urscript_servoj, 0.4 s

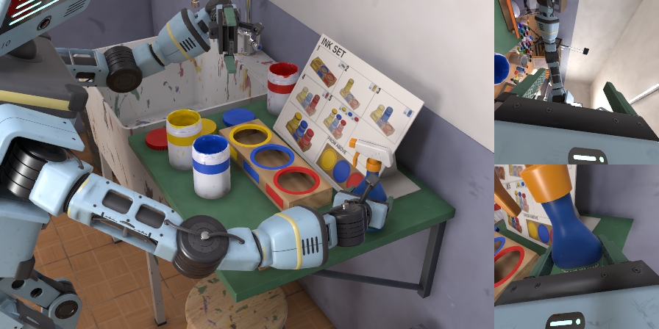R joints 83 43 -50 47 -51 42 -74, 748 -383 925, 75 58 -32, 61 -79 -1, 79. L joints 93 0 -19 57 111 -91 -147, 571 -33 1194, -34 -94 0, 1 -1 100, 110. Torso joints 420. Base. Camera -45 -1295 1854, 38 72 -58, 89 -46 0
servoj([1.4421, 0.7507, -0.8785, 0.8273, -0.8888, 0.7310, -1.2982]) # right
rq_move(71) # right
servoj([1.6270, -0.0056, -0.3277, 0.9927, 1.9368, -1.5921, -2.5696]) # left
rq_move(0) # left
set_torso([0.420])
set_base([0.000, 0.000, 0.0000])

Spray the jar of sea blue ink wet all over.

servoj([1.4407, 0.7504, -0.8830, 0.8278, -0.8942, 0.7280, -1.2982]) # right
rq_move(11) # right
servoj([1.6277, -0.0055, -0.3276, 0.9937, 1.9368, -1.5919, -2.5686]) # left
